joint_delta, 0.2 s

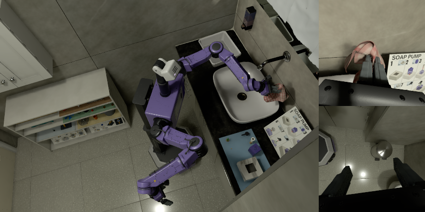R joints 117 9 -103 125 -142 125 135, 192 -570 320, 43 1 -90, 65 -70 30, 94. L joints 106 41 71 90 -126 -70 -75, 736 243 343, 89 23 -40, 25 -97 0, 7. Torso joints 798. Base. Camera 394 -696 1705, -25 43 -87, 95 27 -14

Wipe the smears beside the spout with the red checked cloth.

R499501501500502500500500 L548537525622626378523499 T501 B500500500
